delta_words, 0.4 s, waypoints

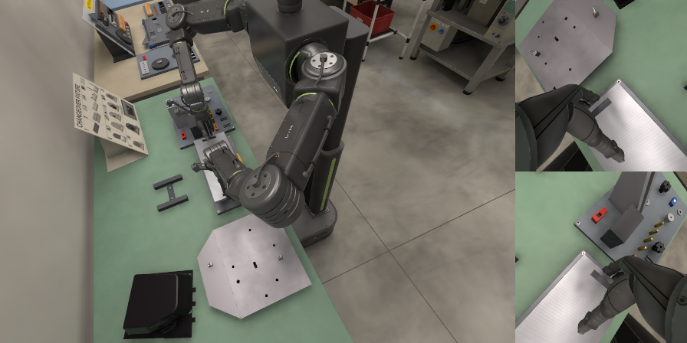R -291 720 691, 23 79 -57, -30 61 73, 81, tips 13 -10 103, 17 90 104, 3 91 105, -11 89 102, -24 88 86. L -192 719 451, -23 79 57, -30 -61 73, 81, tips 13 10 103, 18 -90 104, 3 -92 105, -10 -90 102, -24 -88 86. Base. Camera 1701, -9 82 57, 99 11 0

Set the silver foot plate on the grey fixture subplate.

R right 10 down 8 near 8 tipnear 2 tipright 1 close 7t500500500i500481504m501476501r500492502 L right 2 down 8 away 12 tipaway 2 tipleft 1 close 6t500500500i500523505m500526500r501510502 B500500500
